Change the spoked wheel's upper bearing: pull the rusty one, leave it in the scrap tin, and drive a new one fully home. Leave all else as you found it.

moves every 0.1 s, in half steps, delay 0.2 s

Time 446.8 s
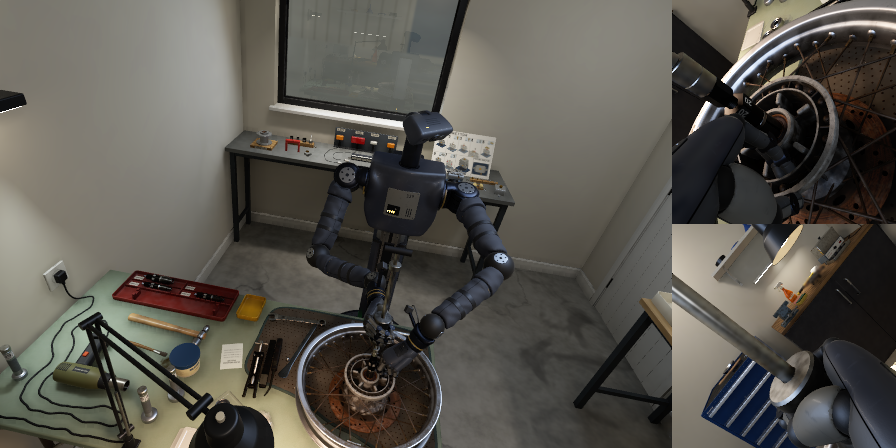C533 R563706424560504420420500440000t516552617i519556625m505537618r488545620l474563609e508728537 L573760436505600501594495535016t515470624i521440625m510438623r490458556l478459551e653682485

R495248504e484394396
R497208503e501354377
R497372505e501432447
R499634504e491566556
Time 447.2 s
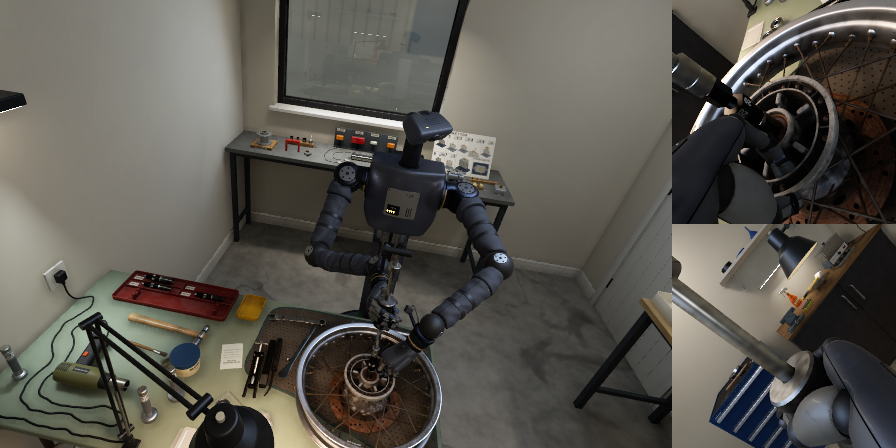C533 R563679424559504419419500441000t516552617i519556624m505537618r488545620l474563609e506718526 L573760436505600501594495535016t515470624i521440625m510438623r490458556l478459551e653682485

R497736505e492608597
R498724507e503592592
R497650511e506556561
R498592513e504532537
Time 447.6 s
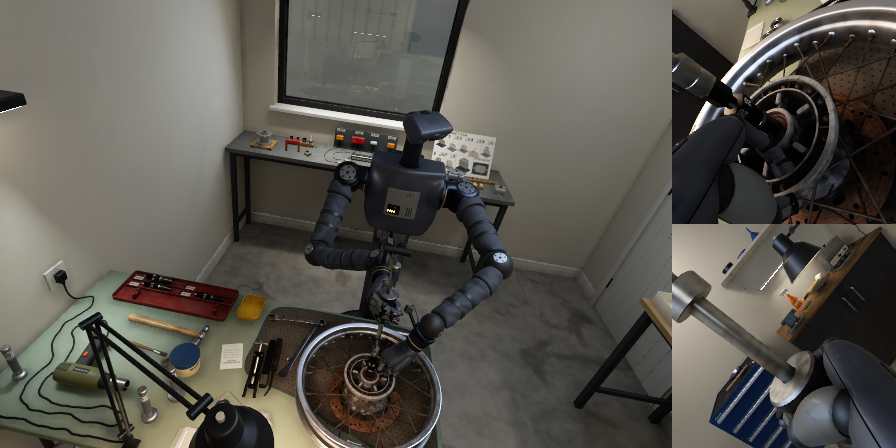C533 R563688424559504419419500441000t516552617i519556625m505537618r488545620l474563609e506721530 L573760436505600501594495535016t515470624i521440625m510438623r490458556l478459551e653682485

R497488511e493496498
R494370506e481452449
R495264504e483404404
R497206503e499356376
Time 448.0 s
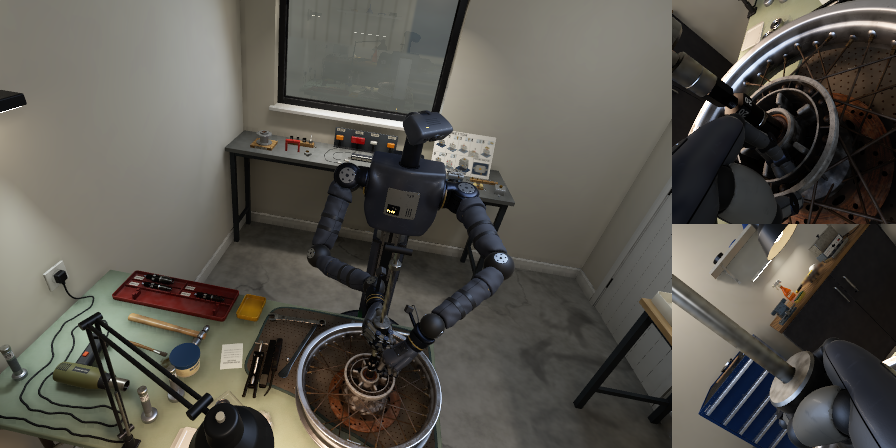C533 R563706424560504420420500440000t516552617i519556625m505537618r488545620l474563609e508728537 L573760436505600501594495535016t515470624i521440625m510438623r490458556l478459551e653682485

R499326504e503406425
R499582504e492540534
R497726503e491608594
R497738505e502600596
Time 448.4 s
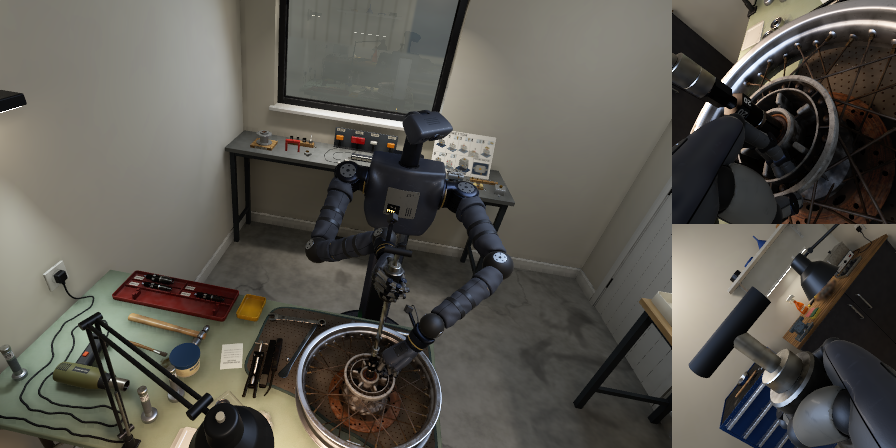C533 R563661424559504419419501441000t516552617i519556624m505537618r488545620l474563609e506708518 L573760436505600501594495535016t515470624i521440625m510438623r490458556l478459551e653682485

R499664511e507562567
R498602513e506536542
R497514511e496504508
R496392506e484460459
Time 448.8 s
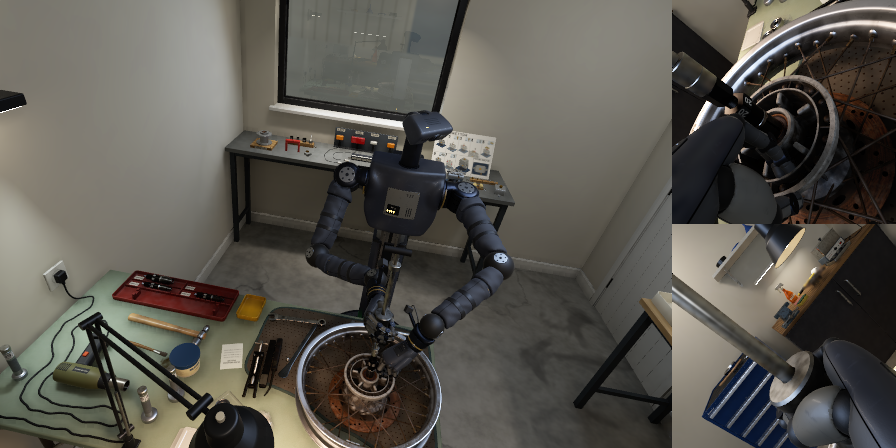C533 R563704424559504420420500441000t516552617i519556625m505537618r488545620l474563609e507727536 L573760436505600501594495535016t515470624i521440625m510438623r490458556l478459551e653682485

R495282504e481414411
R497214503e496366379
R499284503e505386408
R499526504e495510510
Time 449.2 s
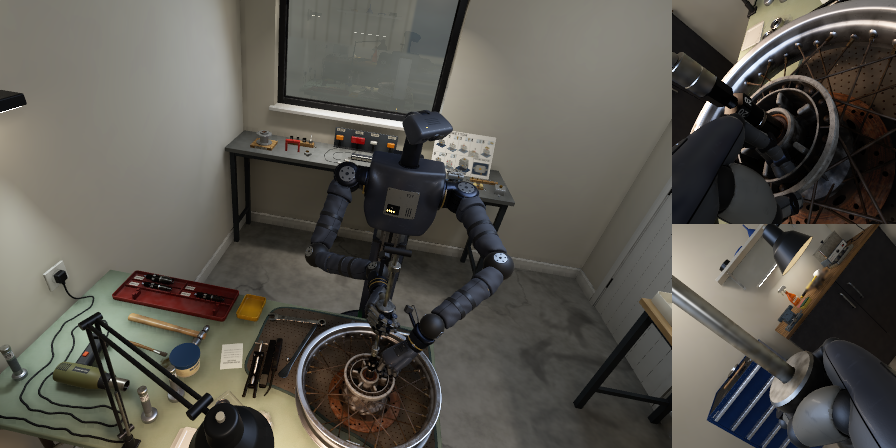C533 R563685424559504419419500441000t516552617i519556624m505537618r488545620l474563609e506720529 L573760436505600501594495535016t515470624i521439625m510438623r490458556l478459551e653682485

R497710503e491604587
R497746505e499606599
R499680509e507570573
R497612511e506538544
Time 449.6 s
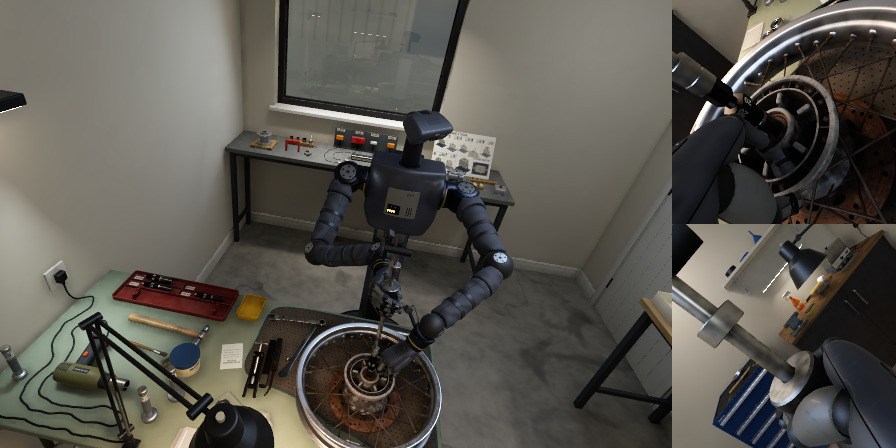C533 R563682424559505419419500441000t516552617i519556625m505537618r488545620l474563609e506719527 L573760436505600501594495535016t515470624i521440625m510438623r490458556l478459551e653682485

R497536511e499512515
R496414508e486470469
R496302506e480424420
R497224503e491376385
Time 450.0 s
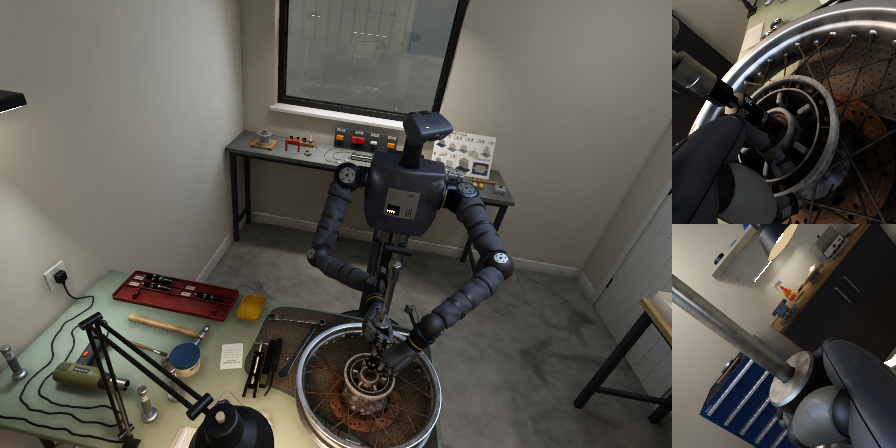C533 R563709424560504420420500440000t516552617i519556624m505537618r488545620l474563609e508729538 L573760436505600501594495535016t515470624i521440625m510438623r490458556l478459551e653682485

R499250503e505370393
R499474503e496482487
R499692503e489596582
R497748505e497608600
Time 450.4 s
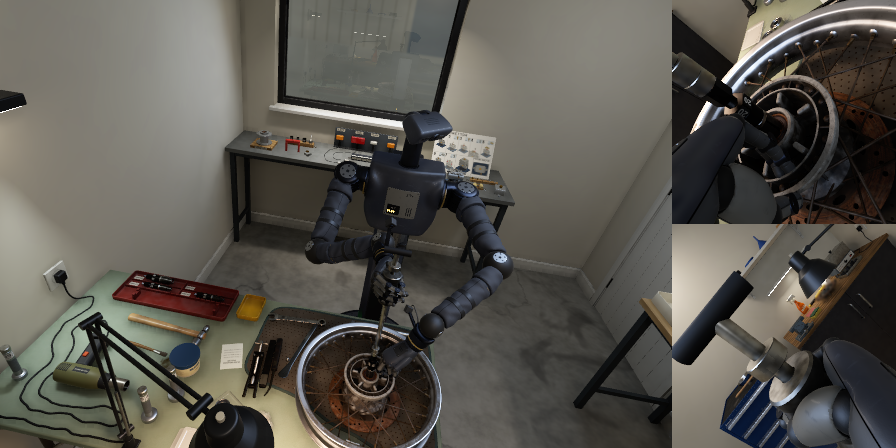C533 R563661424559505419419501441000t516552617i519556624m505537618r488545620l473562609e507708518 L573760436505600501594495535016t514470624i521439625m510438623r490458556l478459551e653682485

R498694507e507576580
R499624511e506544551
R498558513e500518525
R497440509e489478478
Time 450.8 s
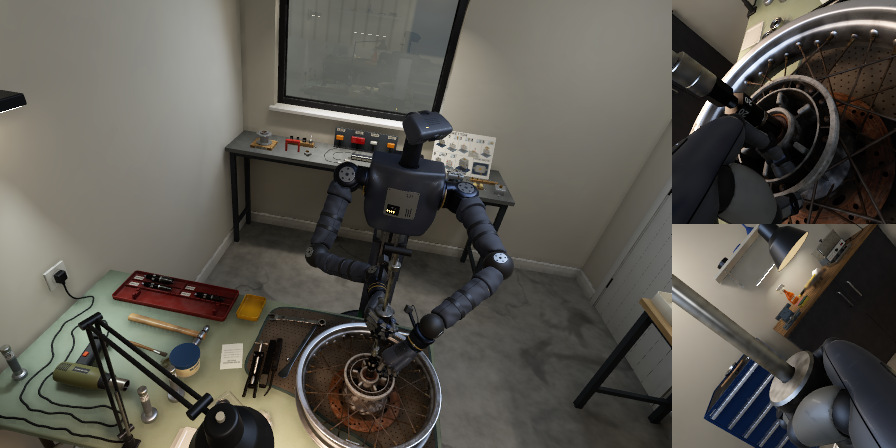C533 R563702424559504420420500441000t516552617i519556625m505537618r488545620l474562609e507727535 L573760436505600501594495535016t515470624i521440625m510438623r490458556l478459551e653682485

R495324504e481434430
R494234502e488384388
R498222501e505360382
R499422503e499456465
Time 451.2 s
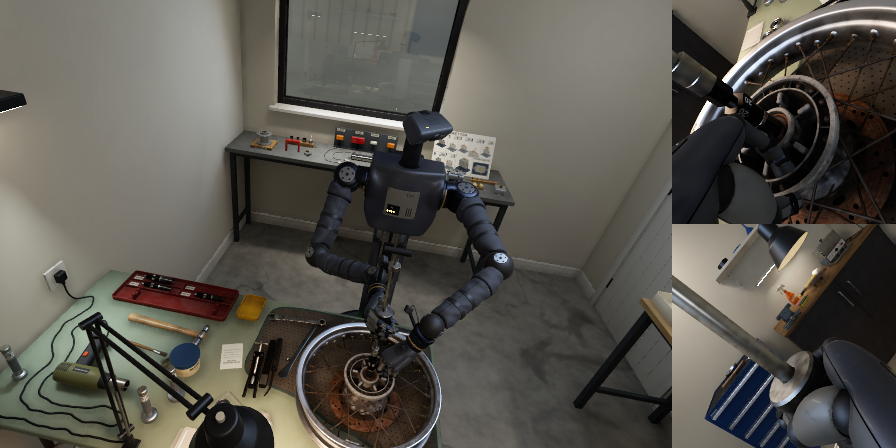C533 R563691424559504420419500441000t516552617i519556625m505537618r488545620l474562609e506723531 L573760436505600501594495535016t515470624i521440625m510438623r490458556l478459551e653682485

R499672503e490584571
R497746505e495610599
R498708507e505582585
R499636509e507548554
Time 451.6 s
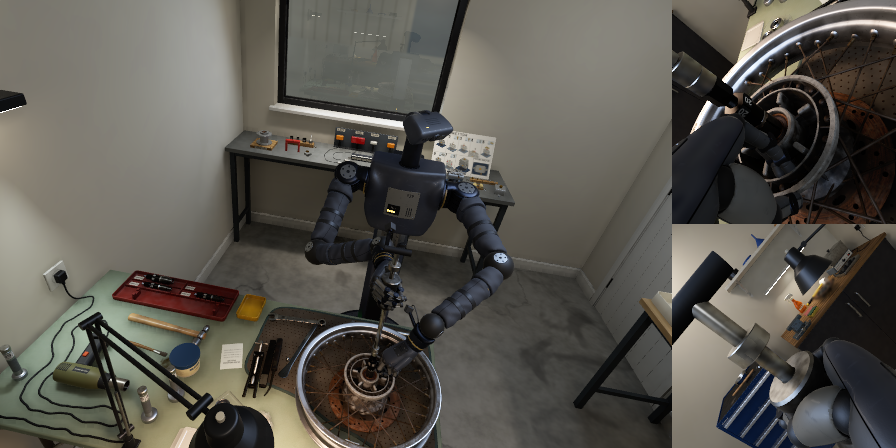C533 R563677425559505419419500441000t516552617i519556625m505537618r488545620l474563609e506717525 L573760436505600501594495535016t514470624i521439625m510438623r490458556l478459551e653682485

R499582511e504526532
R497538511
R497514511
hold
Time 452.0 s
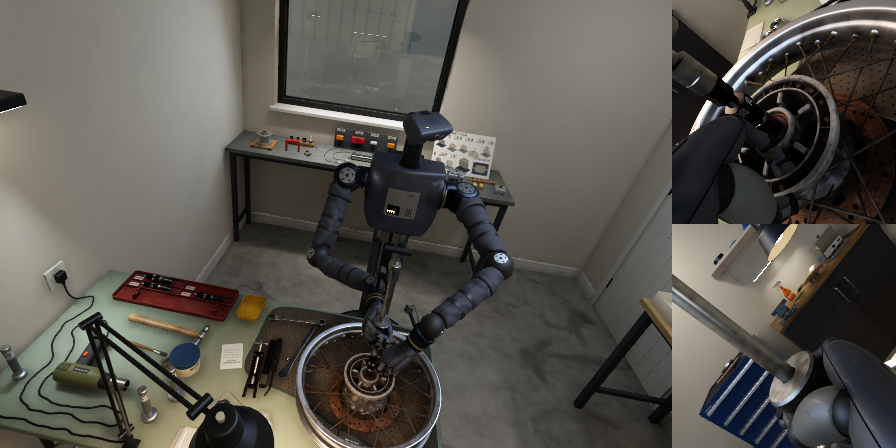C533 R563710424560504420420500440000t516552617i519556625m505537618r488545620l474563609e508729538 L573760436505600501594495535016t514470624i521440625m510438623r490458556l478459551e653682485

hold
R490400509e480466465
R485294507e470424423
R487222506e482380388
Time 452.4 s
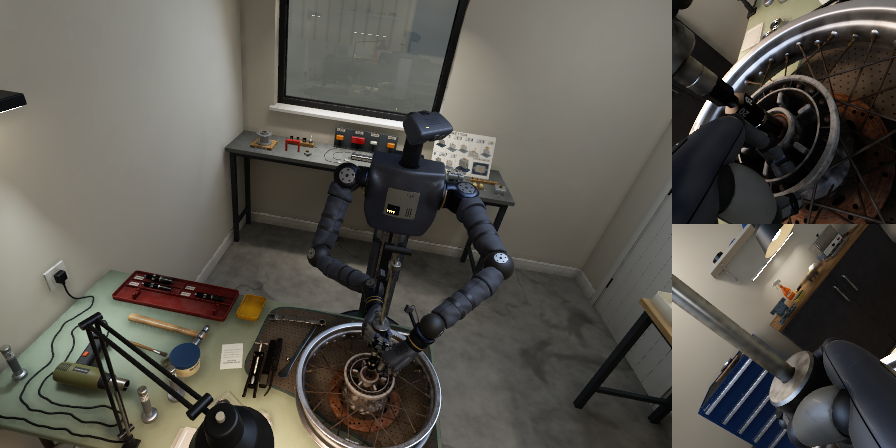C533 R563712424560504420420500440000t516552617i519556625m505537618r488545620l474563609e508730539 L573760436505600501594495535016t514470624i521440625m510438623r490458556l478459551e653682485

R490220501e503354381
R492400503e498444456
R493642504e487574561
R491714505e488598590
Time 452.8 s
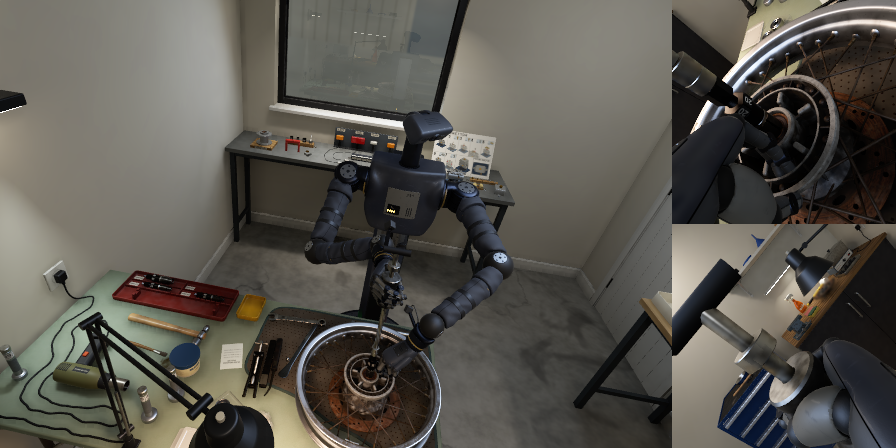C533 R562660424559505419419501441000t516551617i519556624m505537618r488545620l474562609e506708518 L573760436505600501594495535016t514470624i521439625m510438623r490458556l478459551e653682485

R491674505e495572573
R492602507e497540543
R492564509e497524528
R490496509e492496501
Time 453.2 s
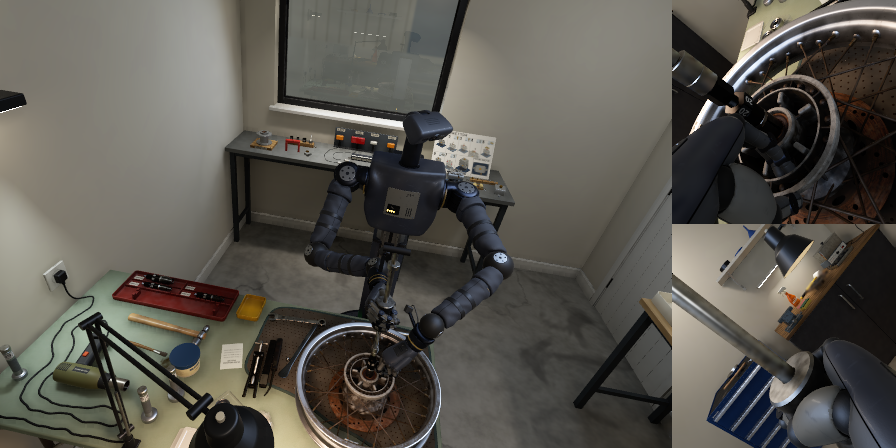C533 R563693425559504419419500441000t516551617i519556624m505537618r488545620l474562609e506724532 L573760436505600501594495535016t514470624i521439625m510438623r490458556l478459551e653682485

R490412508e484464465
R491314503e487420422
R490236501e499368389
R492312503e501398422
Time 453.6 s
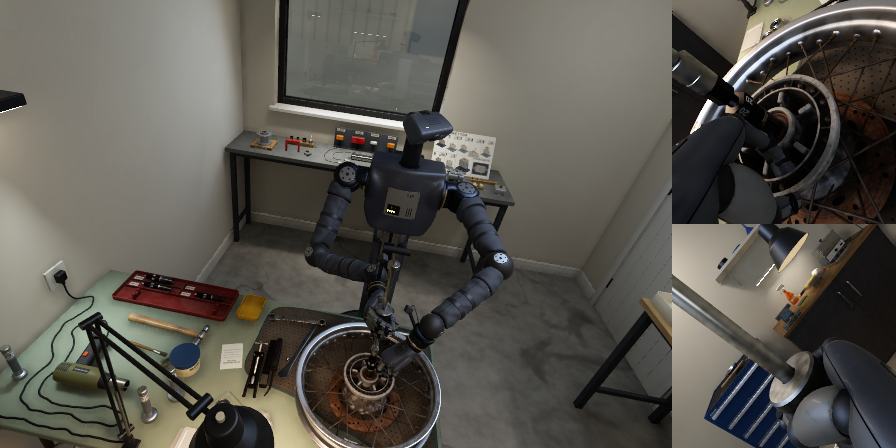C533 R563693424559504420419500441000t516551617i519556624m505537618r488545620l474563609e506724532 L573760436505600501594495535016t514470624i521439625m510438623r490458556l478459551e653682485

R492552503e490522520
R491694505e486598585
R493706504e494590584
R492630507e497552556
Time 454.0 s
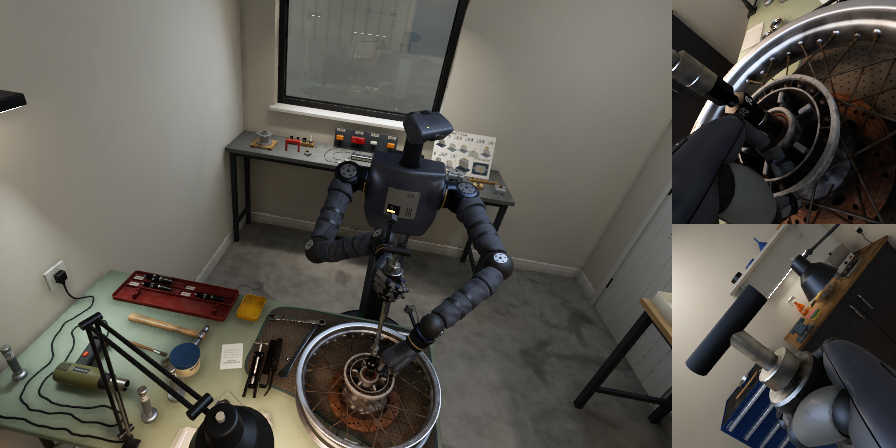C533 R562666425559504419419500441000t516551617i519556624m505537618r488545619l474562609e505712521 L573760436505600501594495535016t514469624i521439625m510437624r490458556l478459551e653682485

R492576509e496528533
R492528509e494508513
R490444508e487476479
R491354505e484440440
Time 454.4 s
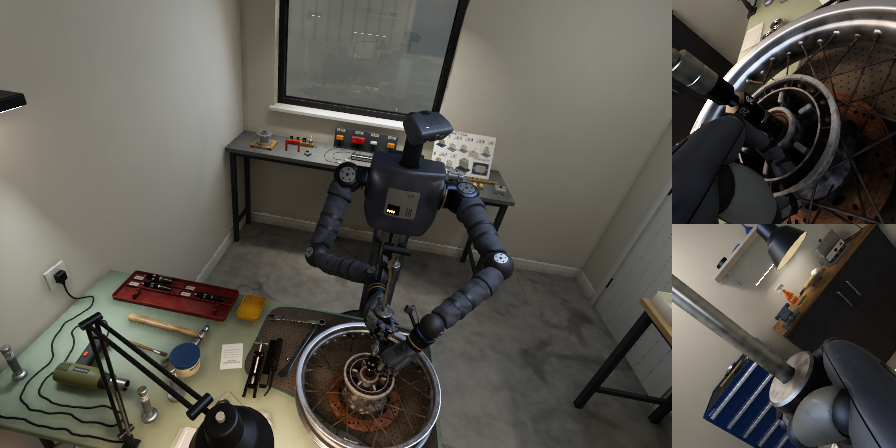C533 R563700424559504420420500441000t516551617i519556624m505537618r488545620l474562609e506726535 L573760436505600501594495535016t514470624i521439625m510437623r490458556l478459551e653682485

R491264503e492390399
R492250501e505366395
R492446503e497468478
R493662504e486586572
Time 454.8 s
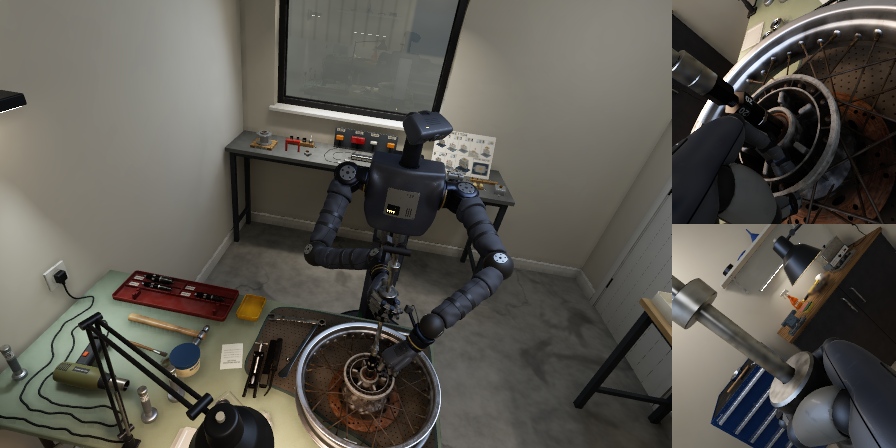C533 R562672424559504419419501441000t516551617i519556624m505537618r488545620l474562609e505714523 L573760436505600501594495535016t514470624i521439625m510437623r490458556l478459551e653682485

R498482494e503478484 L497502499500500500500
Re508426442
R500416506 L503504501
hold
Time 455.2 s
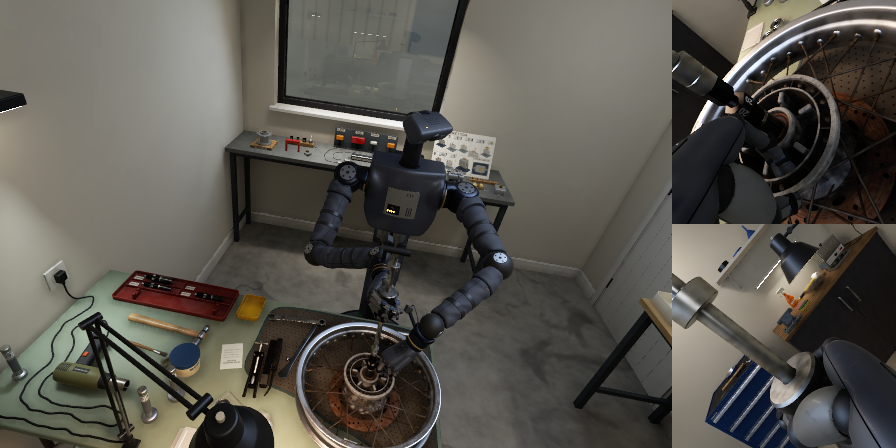C533 R562671423558504419419501442000t516551617i519556624m505537618r488545620l474563609e506713522 L572760436505600501594495535016t514470624i521440625m510438623r490458556l478459551e653682485

hold
hold
R493600504511502501500e487546538 L503518501
R487700513e482594584 L503532501
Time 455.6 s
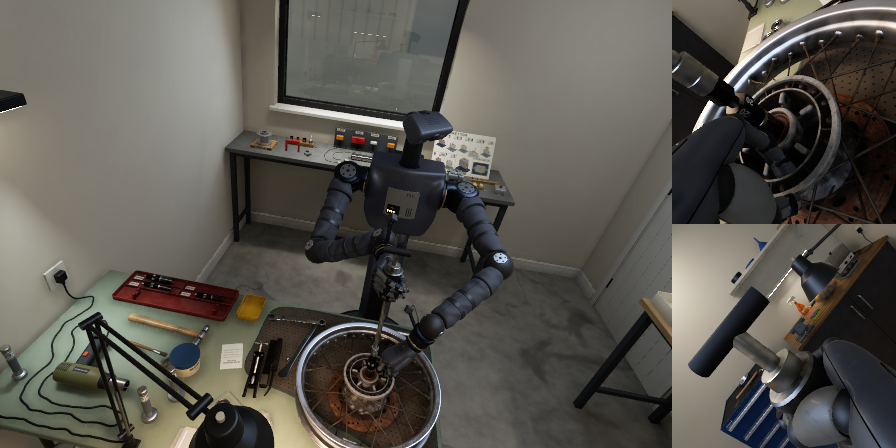C533 R562661424559503419419500441000t516551617i519556624m505537618r488545619l474562609e506708519 L572760436504600501594496535016t513470624i521440625m510438624r490458556l478459551e653682485

R487730513510500499500e490600598 L503534501
R490696514e500574582
R490634516e503544554 L506532504
hold
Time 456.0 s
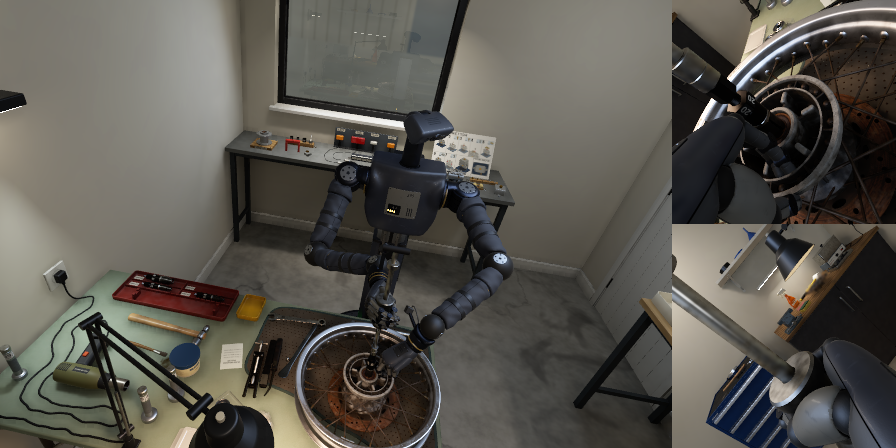C533 R562693425559504419419500441000t516551617i519556624m505537618r488545620l474563609e505724533 L572760435503600500594497535016t512471624i521441625m510438623r490458556l478459551e653683486

R493420511e483470468
R493308504e477426419
R494232502e490380381 L511532509
R494216502e507350375
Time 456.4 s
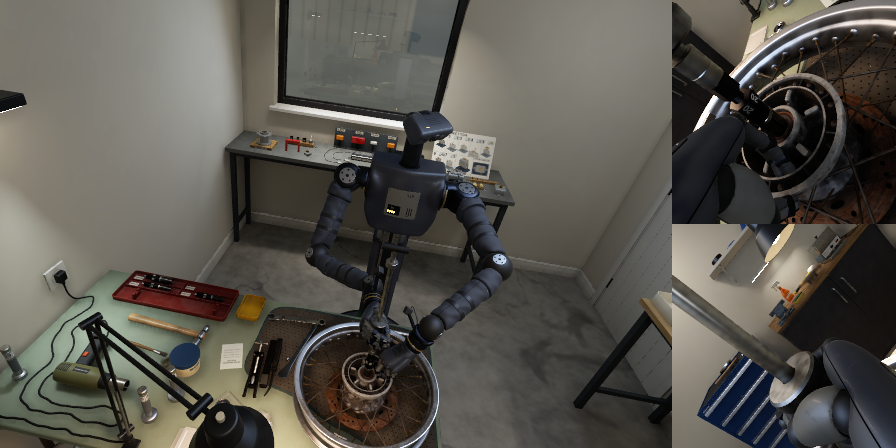C533 R561704425559504419419500441000t516551617i519556624m505537618r488546620l474563609e506728537 L571760435503600500594498535016t511470623i521441624m510438623r490458556l478459551e652683485

R497396503e501440453
R496646506e490570558
R495718510e490602590
R497674509e499572572
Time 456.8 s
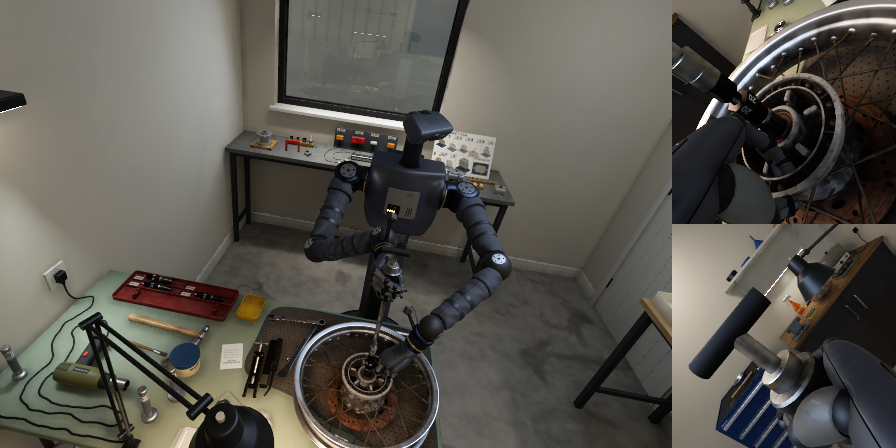C533 R561662425558504419419500442000t516551617i519556624m505537618r488545620l475563609e505709520 L571760435503600500594498535016t510470623i521441624m510438623r490458556l478459551e652683485

R497600511e499538542
R496562514e498522526
R496494514e495496497
R494410508510502499500e492462463
